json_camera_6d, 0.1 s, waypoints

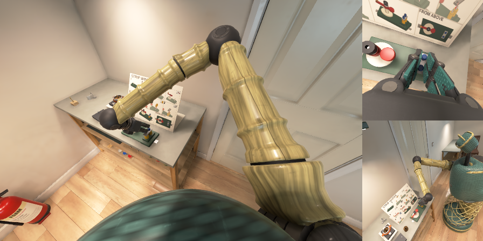R -210 41 694, 27 20 94, 89 32 -33, 15. Base. Camera 635, 0 -70 -71
{"arm": {"position": [-0.210, 0.041, 0.694], "rotation": [0.364, -0.927, 0.091, 0.890, 0.318, -0.327], "gripper": 0.015}, "base": [0.000, 0.000, 0.000]}

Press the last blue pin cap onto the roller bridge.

{"arm": {"position": [-0.207, 0.043, 0.693], "rotation": [0.364, -0.927, 0.091, 0.890, 0.318, -0.327], "gripper": 0.007}, "base": [0.000, 0.000, 0.000]}
